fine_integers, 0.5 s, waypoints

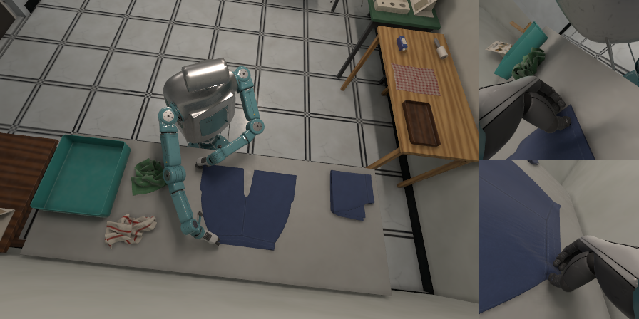R 681 -397 815, 6 2 -100, 92 40 6, 17, tips 16 33 123, 21 64 125, 4 66 125. L 282 -187 816, 3 3 -100, 60 80 4, 22, tips 15 -28 124, 21 -65 126, 4 -66 125. Base. Camera 788 -386 2195, -27 28 -92, 60 80 6
68136,-39663,81510,17027,25963,712,1661,1571,3337,12265,2101,6439,12450,435,6557,12475,28172,-18669,81559,9897,29612,602,2248,1507,-2810,12439,2090,-6510,12553,418,-6606,12513,0,0,0

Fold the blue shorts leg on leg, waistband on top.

68031,-39713,81134,17039,25990,672,2020,1573,3061,12400,2101,6531,12452,436,6642,12468,28573,-18280,81226,9878,29597,713,3380,1511,-2072,12438,2130,-7338,12510,417,-7057,12512,0,14,0
